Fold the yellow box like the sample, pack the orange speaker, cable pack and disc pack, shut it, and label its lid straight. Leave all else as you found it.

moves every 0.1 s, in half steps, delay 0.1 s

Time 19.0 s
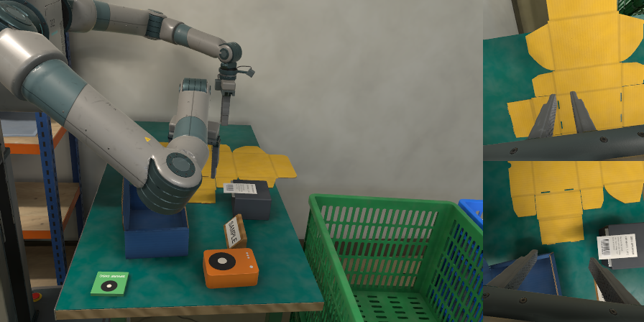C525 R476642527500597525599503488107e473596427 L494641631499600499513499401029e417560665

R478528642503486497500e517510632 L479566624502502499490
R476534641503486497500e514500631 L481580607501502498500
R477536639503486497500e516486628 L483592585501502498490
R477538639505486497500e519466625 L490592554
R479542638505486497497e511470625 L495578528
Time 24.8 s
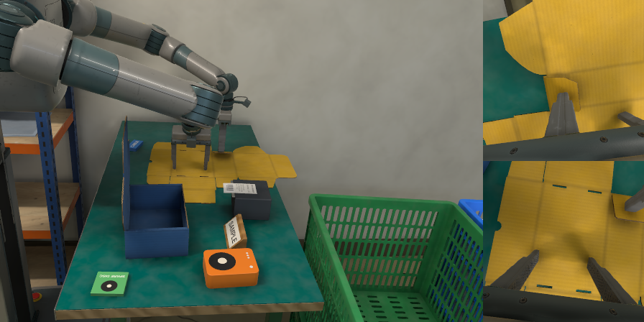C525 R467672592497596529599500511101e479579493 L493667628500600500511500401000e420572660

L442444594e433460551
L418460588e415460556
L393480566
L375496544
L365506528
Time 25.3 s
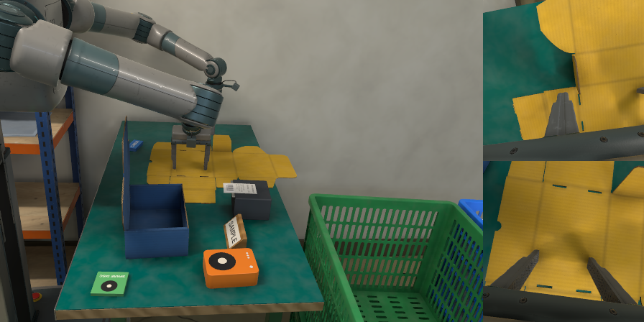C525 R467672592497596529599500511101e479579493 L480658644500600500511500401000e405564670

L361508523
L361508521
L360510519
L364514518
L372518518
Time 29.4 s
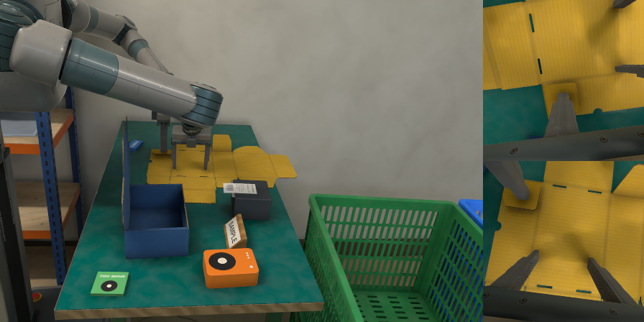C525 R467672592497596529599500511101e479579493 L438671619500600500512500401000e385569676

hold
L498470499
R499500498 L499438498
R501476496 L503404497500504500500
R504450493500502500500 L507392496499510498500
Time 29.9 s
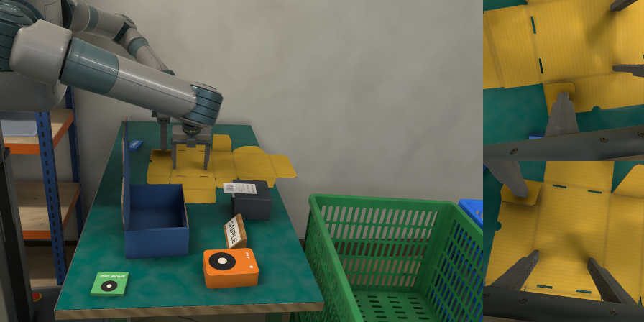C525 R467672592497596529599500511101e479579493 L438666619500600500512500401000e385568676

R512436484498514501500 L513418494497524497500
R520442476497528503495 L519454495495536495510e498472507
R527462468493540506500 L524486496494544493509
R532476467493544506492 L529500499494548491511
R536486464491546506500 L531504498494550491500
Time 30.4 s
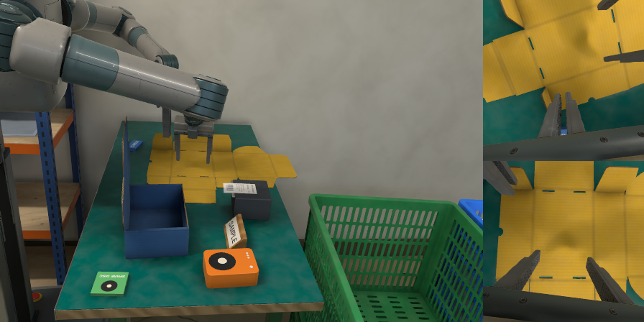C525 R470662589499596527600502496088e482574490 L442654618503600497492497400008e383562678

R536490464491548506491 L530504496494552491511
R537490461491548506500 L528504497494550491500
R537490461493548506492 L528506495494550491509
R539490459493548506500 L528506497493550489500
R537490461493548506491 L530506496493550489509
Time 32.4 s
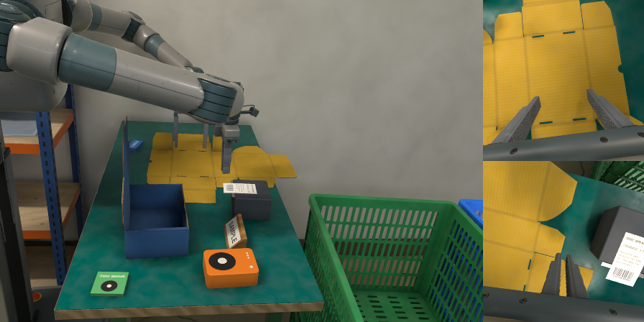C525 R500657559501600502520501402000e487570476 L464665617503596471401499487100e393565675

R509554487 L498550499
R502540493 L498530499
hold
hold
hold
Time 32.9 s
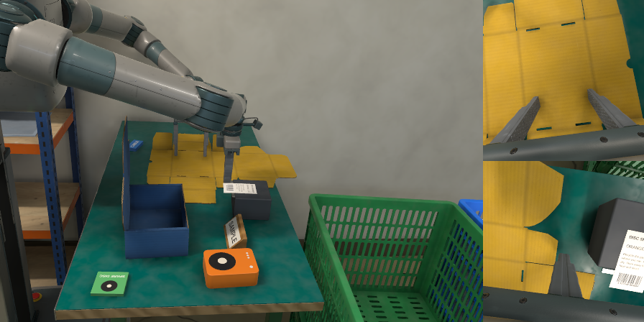C525 R501665557500600500511500401000e485575477 L464672617504596471401500488100e395569673

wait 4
R499496498
hold
hold
hold
R499518496
R498538494498500501500
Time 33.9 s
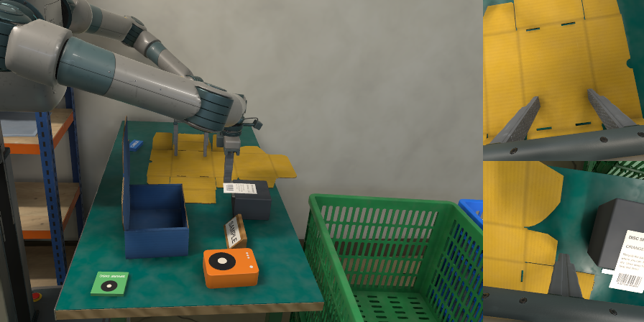C525 R501665557500600500512500401000e485575477 L464672617504596471401500488100e395569673

R497548495
R498540499
R498524507
R497510513
R496502516
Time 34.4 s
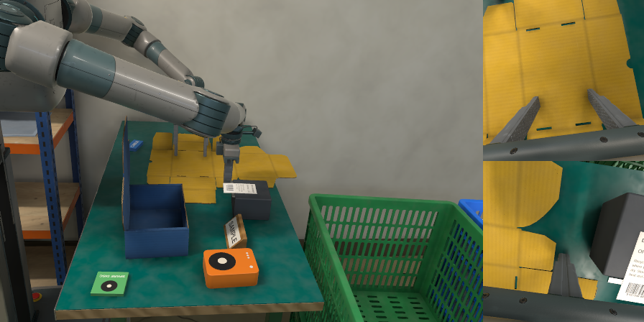C525 R501673557500600499511500401000e483579478 L464672617504596471401500488100e395569673

R495498514
R496496509
R499494504
R499486504
R499474504502500499500
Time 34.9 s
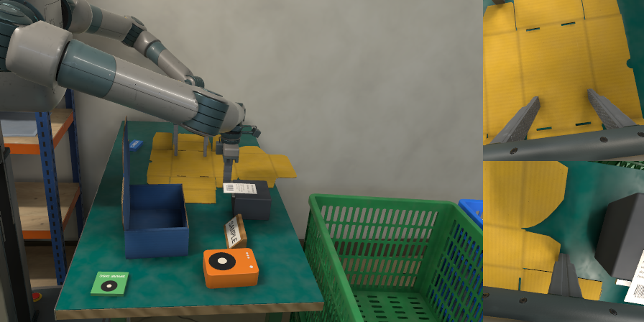C525 R501673559500600499511499401000e483579481 L464672617504596471401500488100e395569673

R498462509
R497452513
R495446522
R494442533
R492448548
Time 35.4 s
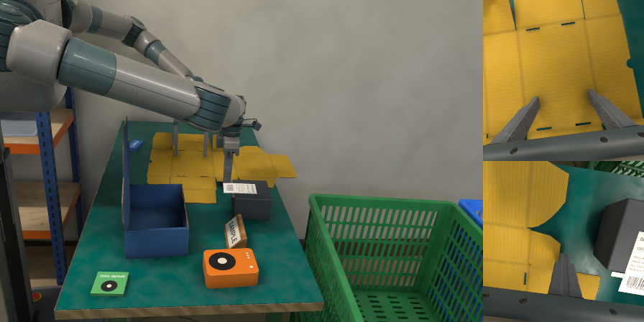C525 R501667561500600499511499401000e484575481 L464672617504596471401500488100e395569673

R490458565
R488476586
R485494606
R484520612
R486546601
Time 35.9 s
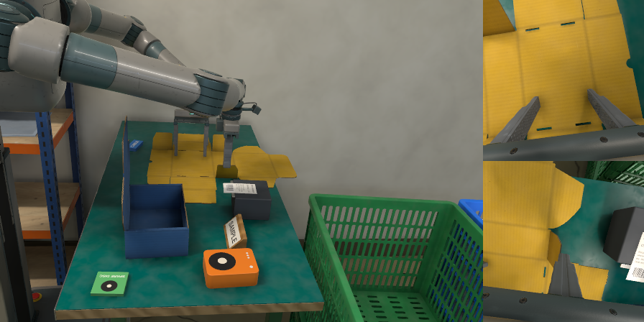C525 R500657573500600499511499401000e482570493 L464672617504596472401500488099e396569673

R488546580
R490550556
R493550535
R495544520
R498530509
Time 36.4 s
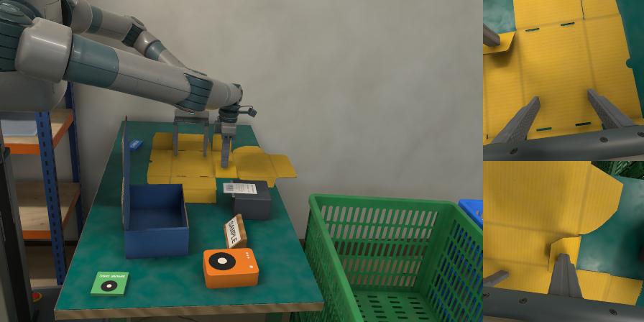C525 R498667589499600499511499401000e471576512 L464672617503596471401500488099e395569673

R498512501
R500482485
R499452467
R498434436
R488432408
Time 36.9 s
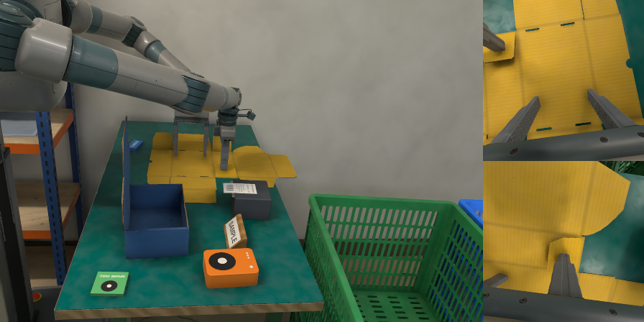C525 R498668589500600500511500401000e471577511 L464672617503596471401500488099e395569673

R467446391e565480373
R442462389
R410480404
R388494422
R373504436
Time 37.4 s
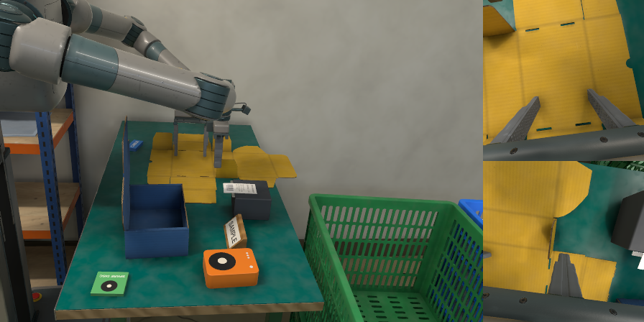C525 R490658570501600500511500401000e483572487 L464672617503596471401500488099e395569673

R369510442
R367512442
R369512442
R372516445
R380520447
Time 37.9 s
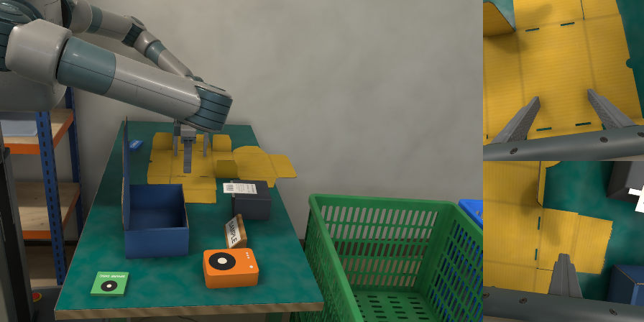C525 R465660558501600500511500401000e485576477 L464672617503596471401500488099e395569673

R402528458
R427530468
R456524481
hold
hold
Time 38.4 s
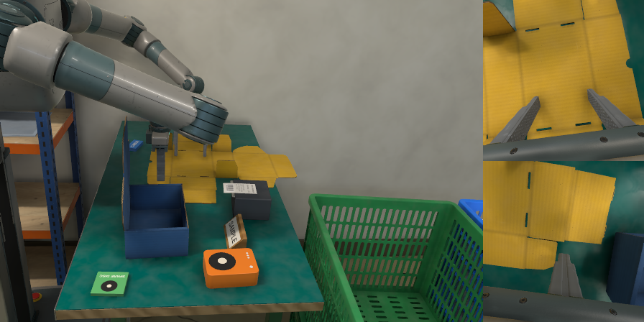C525 R447665551500600500511500401000e482582476 L464672617503596471401500488099e395569673

hold
hold
R499520498
R500538500
R500546500
R501538502
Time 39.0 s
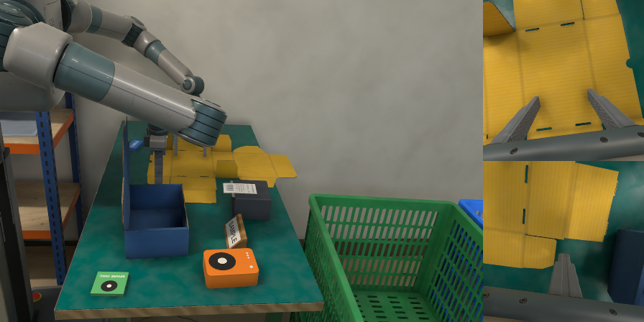C525 R446668550500600500511500401000e482584476 L464672617503596471401500488099e395569673

R500522506
R497510513
R496502516
R498500515
R498498509
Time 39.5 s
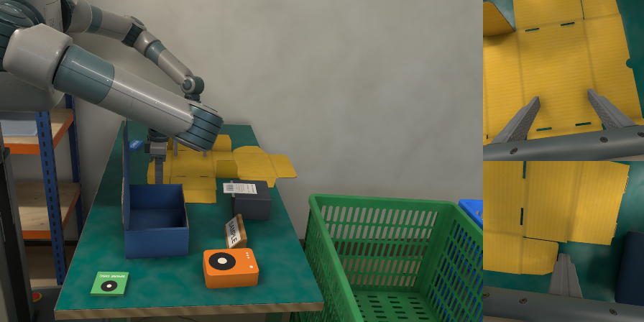C525 R446673552500600500511500401000e480587477 L464672617503596471401500488099e395569673

R499496504
R500486506
R498476507
R498462509
R497454513
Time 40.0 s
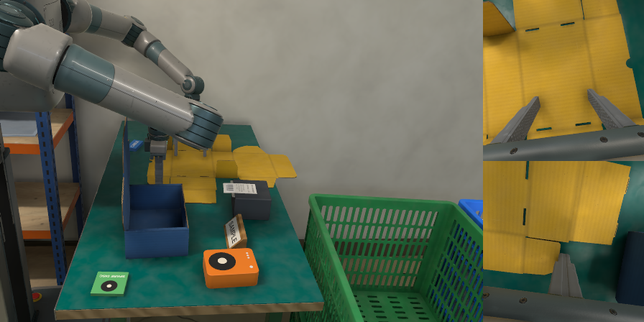C525 R445672553500600499511499401000e480586479 L464672617503596471401500488099e395569673

R497446521
R496442532
R494448549
R491460567
R488478588
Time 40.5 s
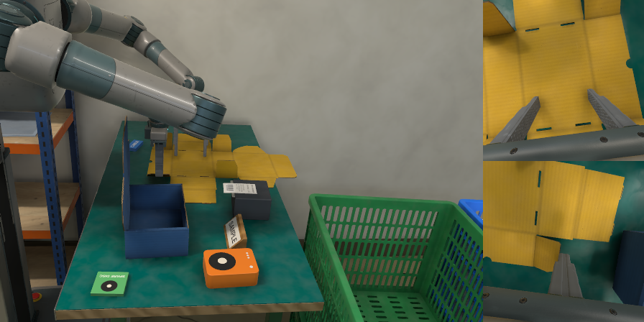C525 R445662557500600499512499401000e481581483 L464672617503596471401500488099e395569673

R487496605
R486520611
R486526597
R489538575
R492550556
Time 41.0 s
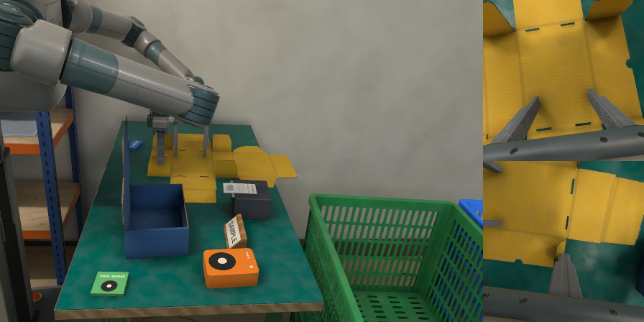C525 R443661576500600499511499401000e476580499 L464672617503596471401500488099e395569673

R495552536
R497546521
R498530509
R498512501
R501482487e507500488
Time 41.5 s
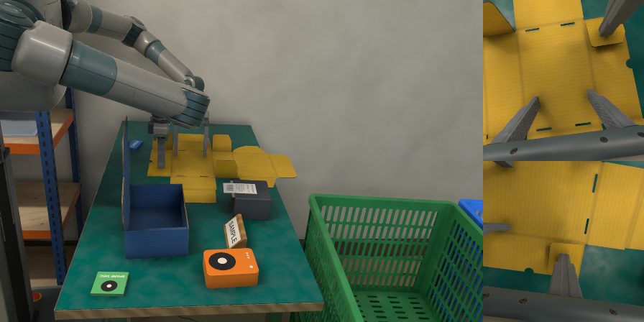C525 R442670584500600499511499401000e470585506 L464672617503596471401500488099e395569673

R501456471
R499438442
R492436417
R469446409
R445462417
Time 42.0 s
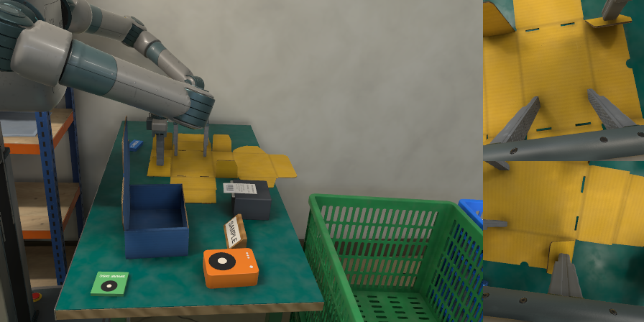C525 R442663577500600500511500401000e475582500 L464672617503596471401500488099e395569673

R420488449
R412510480
R430528510
R459534525
R485526523
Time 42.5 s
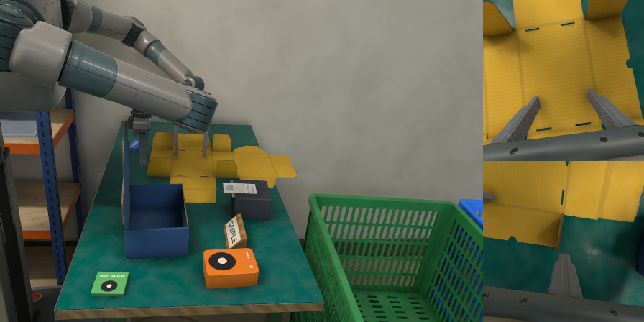C525 R428661568500600500511500401000e475584498 L464672617503596471401500488099e395569673

hold
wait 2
R500500500
hold
R504500501 L498510499
R513500501 L498514499
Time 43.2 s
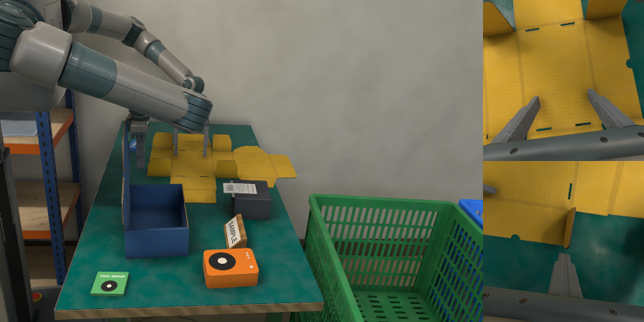C525 R427664571500600500511500401000e473586500 L464672617503596471401500488099e395569673

R517498502 L498516499
R517498502
R513494503
R513484503
R519472503
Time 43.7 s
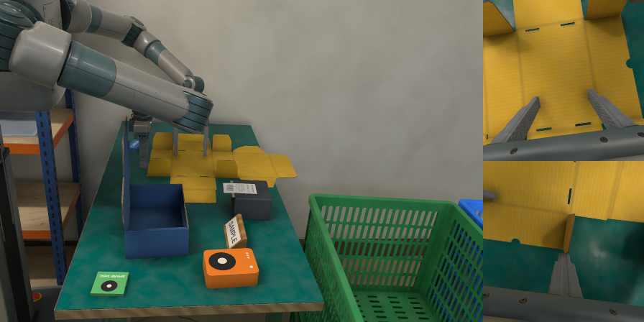C525 R429664571500600500511500401000e473585500 L464672617503596471401500488099e395569673

R528460503
R540454502502500499500
R551452503
R561456504
R570462508
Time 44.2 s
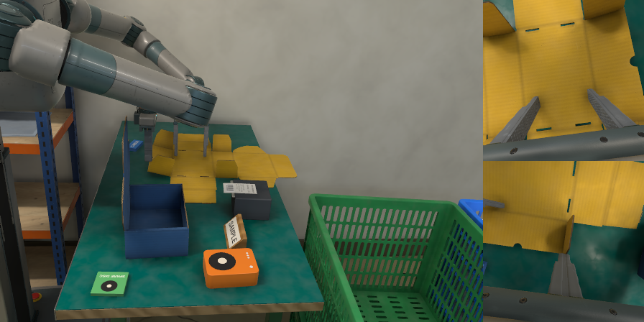C525 R434657572499600500512501401000e476580498 L464672617504596471401500488099e396569673

R575474509
R577484509
R577496509
R572506508
R566514507
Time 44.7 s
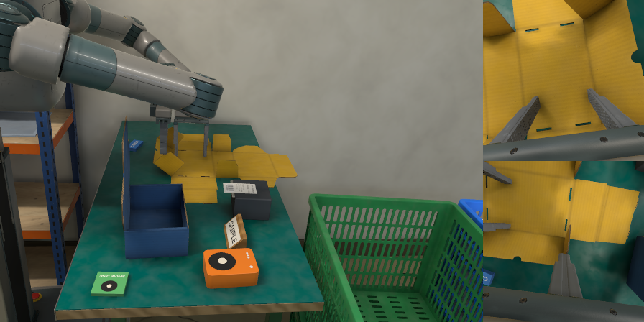C525 R447651574499600500512501401000e480574496 L464672617504596471401500488099e396569673

R557520505
R545522505
R532522502
R529510499e499510496
R531486498
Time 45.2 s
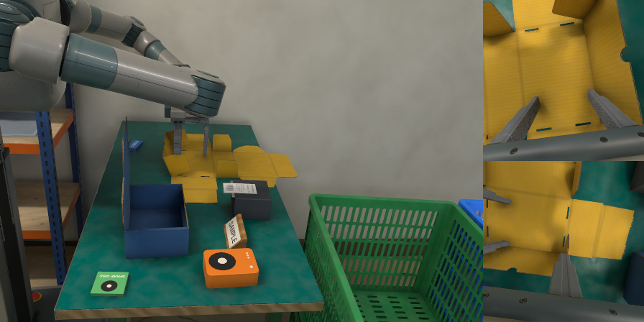C525 R458651575500600501512501401000e481573494 L464672617504596471401500488099e396569673

R552468501
R582456505
R608462509
R625476512
R632490514
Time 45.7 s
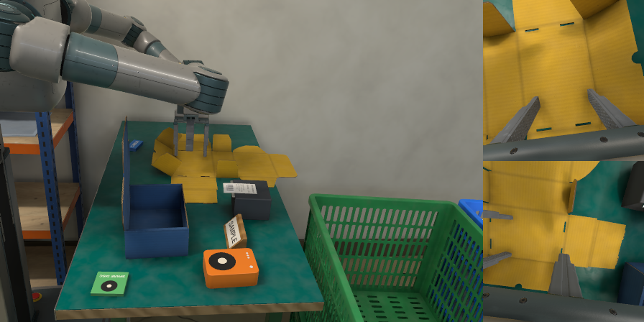C525 R470646576500600500512500401000e482569492 L464672617504596471401500488099e395569673

R635496516
R635498516
R637498515
R632508514
R626524516
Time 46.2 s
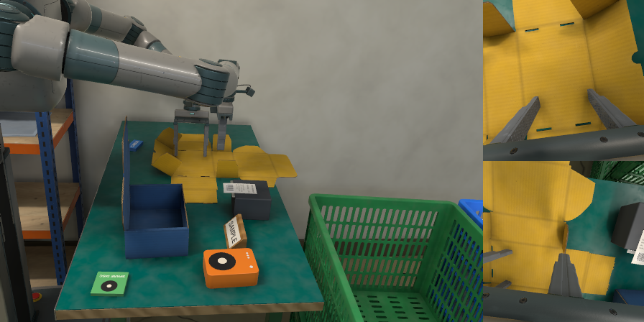C525 R496645579499600500511500401000e482565496 L464672617504596471401500488099e395569673

R603554512
R566584507
R532598502
R512590499
R502566499
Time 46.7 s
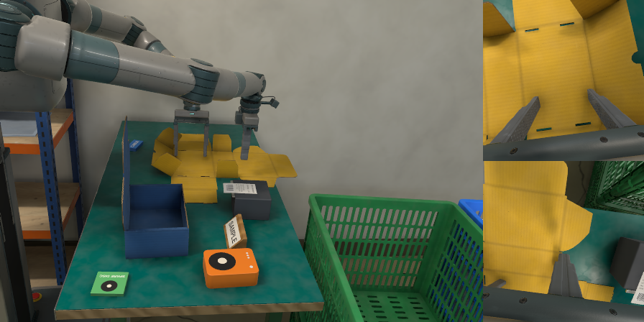C525 R515656581499600500511501401000e475570508 L464672617504596471401500488099e395569673

R499538498
hold
hold
hold
hold
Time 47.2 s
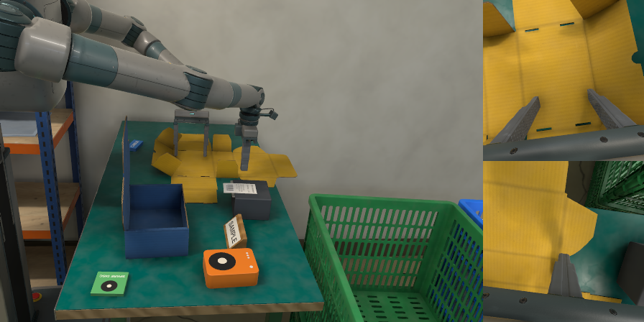C525 R515664581500600501512501401000e472574511 L464672617504596471401500488099e395569673

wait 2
R494498500498498501500
R488498501
R485498500
R485496498500498500500
R486488495
